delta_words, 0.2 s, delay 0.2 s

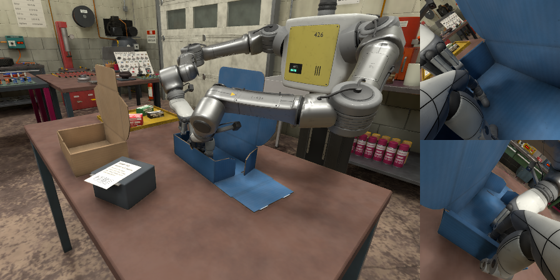R -80 336 839, -4 100 5, 56 6 -83, 18, tips 16 38 135, 26 72 136, 7 72 136, -10 43 65. L -9 380 726, 6 100 6, 29 4 -96, 20, tips 16 -24 120, 18 -75 122, 7 -47 79, -11 -44 70. Base. Camera 383, 0 38 93, 100 -1 0

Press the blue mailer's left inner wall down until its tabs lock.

R up 1 near 2 tipaway 1 open 2t499494500i500496500m500496500r499500509 L right 1 down 11 tipaway 1 open 2t499500503i499497502m500500500r500500500
